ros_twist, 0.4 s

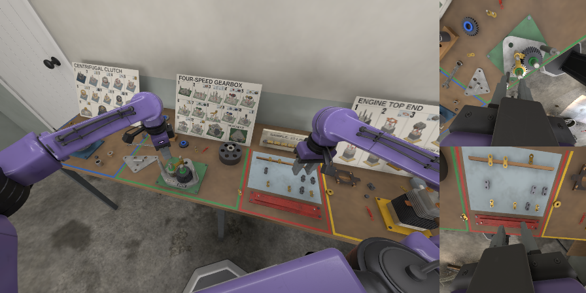R 353 -368 161, 0 0 -100, -21 -98 0, 34. L 551 82 154, 0 0 -100, -98 -19 0, 26. Base. Camera 126 -20 632, 64 -16 -75, -24 -97 0

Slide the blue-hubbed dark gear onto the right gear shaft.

right_twist: {linear: {x: 0.001, y: 0.002, z: -0.001}, angular: {x: 0.00, y: 0.00, z: 0.00}}
right_gripper: {position: 0.034}
left_twist: {linear: {x: 0.001, y: 0.002, z: 0.000}, angular: {x: 0.00, y: 0.00, z: 0.00}}
left_gripper: {position: 0.026}
cmd_vel: {linear: {x: 0.000, y: 0.000}, angular: {z: 0.468}}
